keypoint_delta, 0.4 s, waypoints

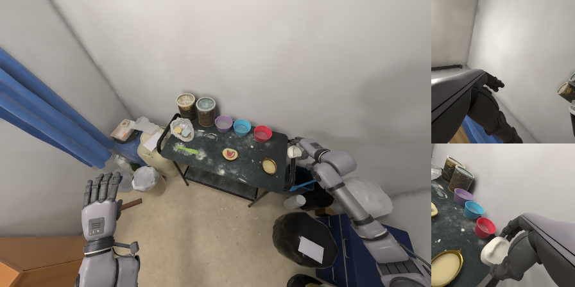R 408 643 356, -4 97 25, -17 -25 95, 57, tips 15 11 124, 24 82 126, 5 84 125, -12 43 56, -28 40 51. L -329 487 123, -30 49 82, -11 84 -54, 96, tips 15 12 123, 26 -105 124, 5 -106 125, -16 -106 122, -40 -102 103. Base. Head -10 58. Camera 852, 0 85 53, 100 0 0

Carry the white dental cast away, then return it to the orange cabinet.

R490532507498497514503504487t501515499i499494500m500494499r500499500l500499501 L500499501501501498502502499 B500500500 E500500
